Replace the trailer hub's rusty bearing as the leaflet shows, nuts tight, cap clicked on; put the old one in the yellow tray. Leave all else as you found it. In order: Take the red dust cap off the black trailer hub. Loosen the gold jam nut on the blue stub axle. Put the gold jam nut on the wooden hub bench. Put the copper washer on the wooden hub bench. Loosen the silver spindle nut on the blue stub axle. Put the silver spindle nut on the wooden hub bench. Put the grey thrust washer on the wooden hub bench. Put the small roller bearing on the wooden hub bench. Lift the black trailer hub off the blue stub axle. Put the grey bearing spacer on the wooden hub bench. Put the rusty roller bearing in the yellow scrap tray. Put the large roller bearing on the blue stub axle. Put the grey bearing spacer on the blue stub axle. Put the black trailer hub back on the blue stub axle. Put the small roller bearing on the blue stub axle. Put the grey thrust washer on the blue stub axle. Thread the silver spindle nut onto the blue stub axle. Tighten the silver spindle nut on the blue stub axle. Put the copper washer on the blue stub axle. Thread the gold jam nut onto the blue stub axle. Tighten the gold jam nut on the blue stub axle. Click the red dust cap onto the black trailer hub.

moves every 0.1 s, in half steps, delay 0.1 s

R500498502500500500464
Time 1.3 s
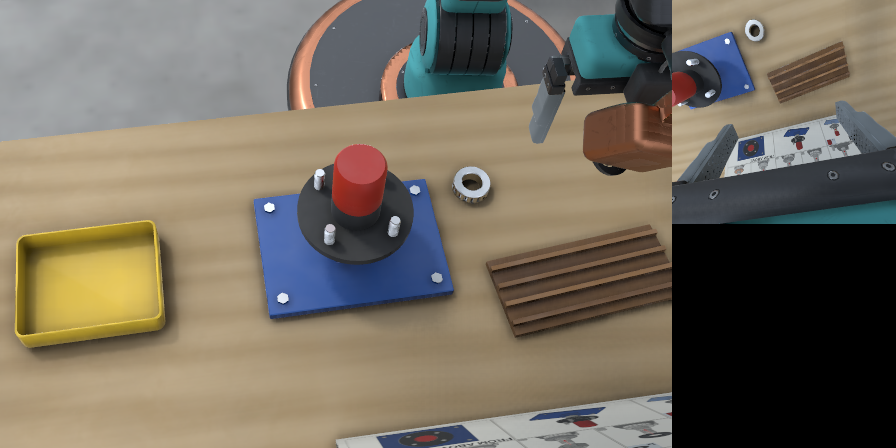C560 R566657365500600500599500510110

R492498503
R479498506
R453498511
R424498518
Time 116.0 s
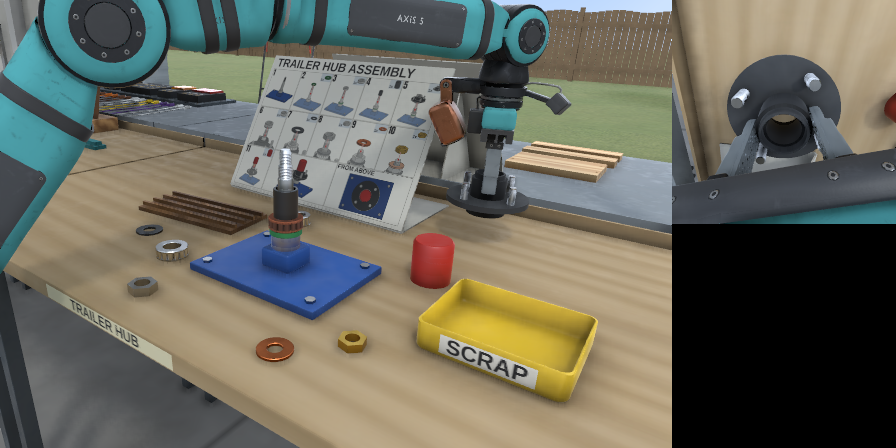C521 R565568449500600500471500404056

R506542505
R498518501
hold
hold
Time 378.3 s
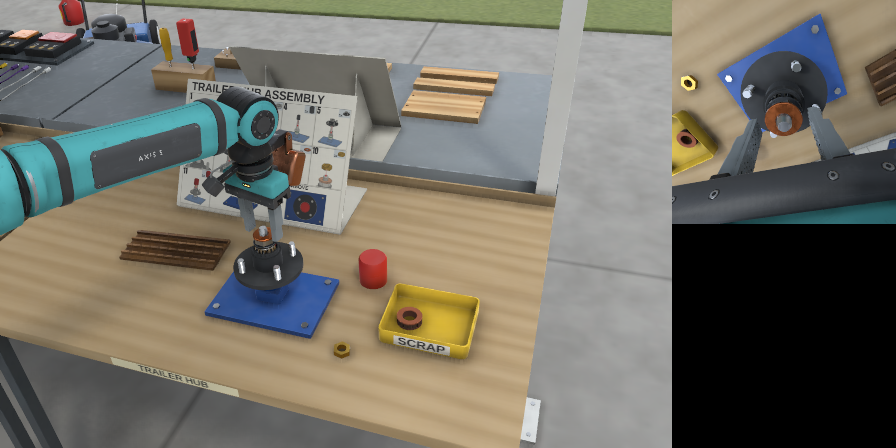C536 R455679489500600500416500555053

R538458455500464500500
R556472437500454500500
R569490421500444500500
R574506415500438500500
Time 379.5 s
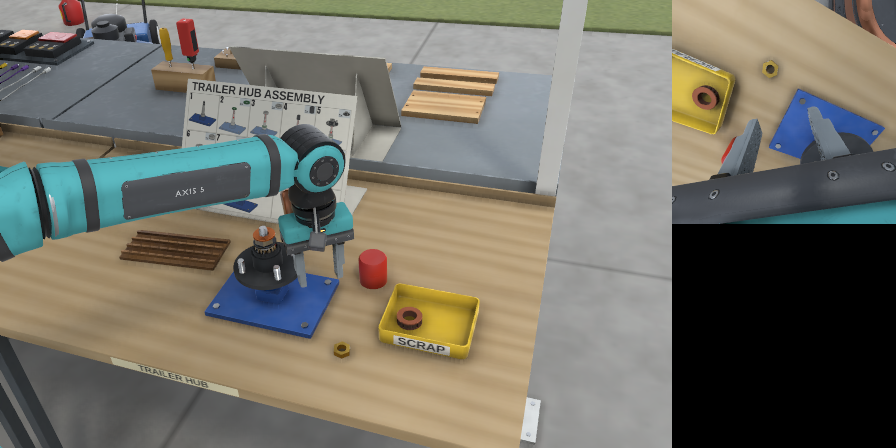C536 R483686459499600500407500463053

R525602468501432498500
R517600478499438497500
R508582486498446499500
R504560493499454499500
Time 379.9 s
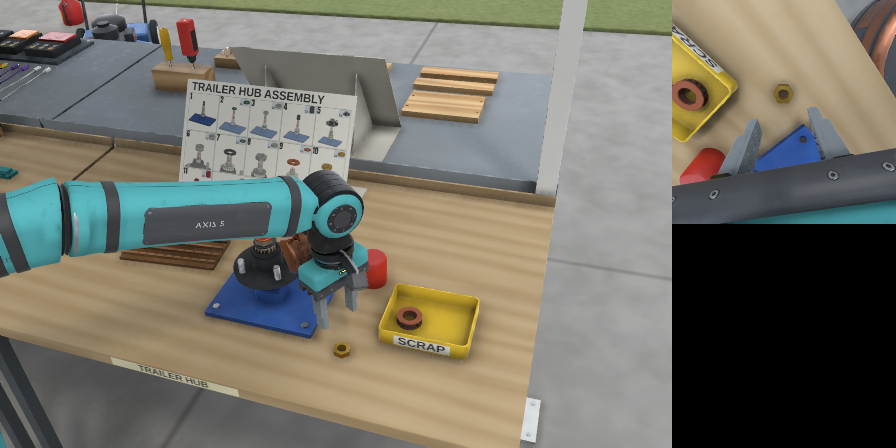C536 R488702453500600501428500431053

R500534497500468500500
R499516498
hold
hold
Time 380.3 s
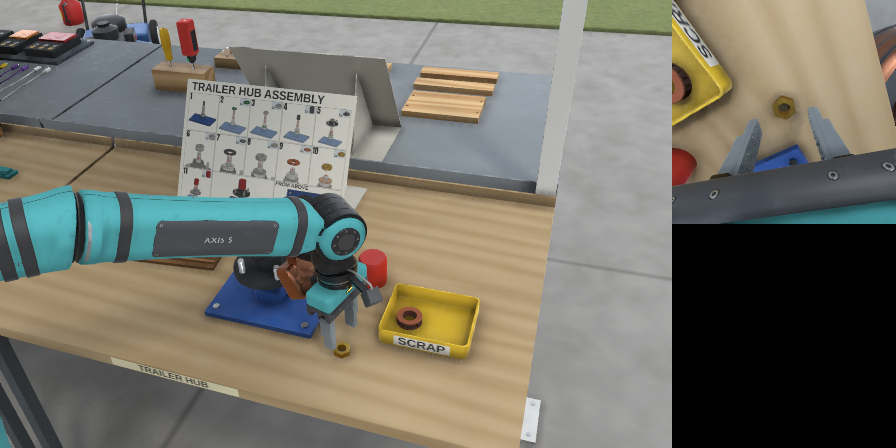C536 R489710452500600500444500417053

hold
R497506499499500498489
R497518499
R497536499
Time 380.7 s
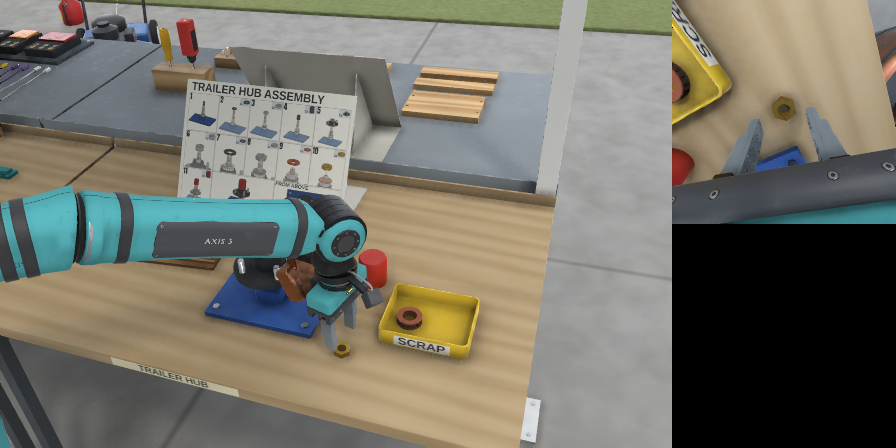C536 R489711452500600500444500417042

R497546499
R499544498
R497532499
R497518499
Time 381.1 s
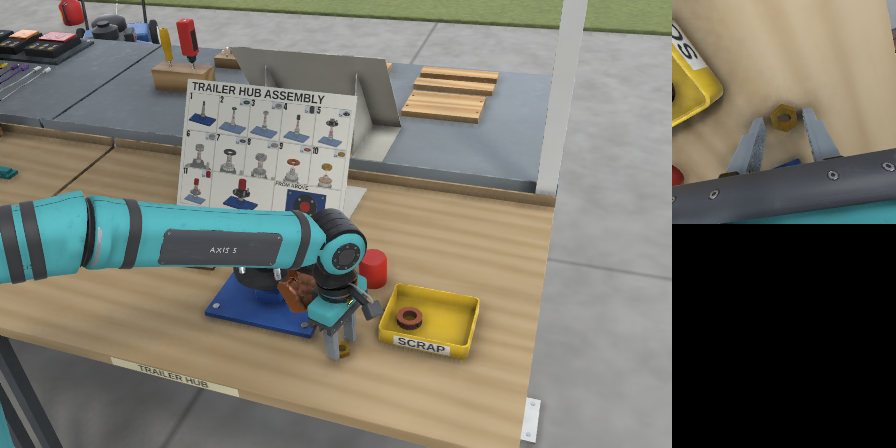C536 R489718452500600500444500417042

R497506499
hold
hold
hold
R499496498500500500460
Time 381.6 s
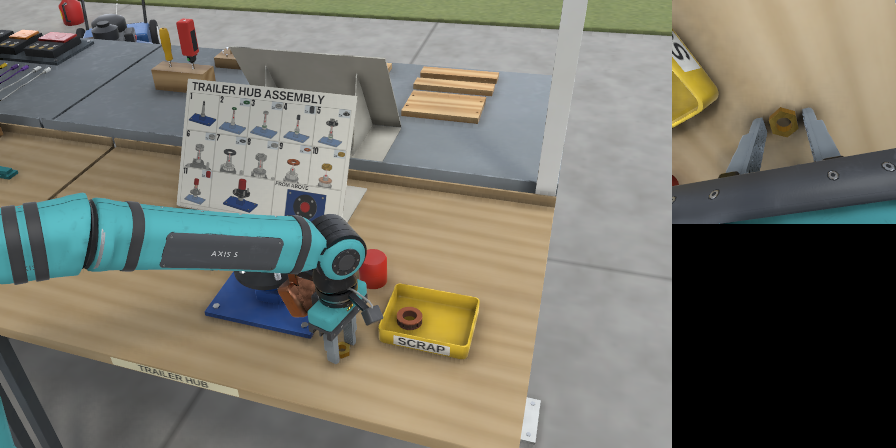C536 R489720452500600500444500417042

R499496498500500500460
R499496498500500500469
hold
R497488499
R497472499500498500500
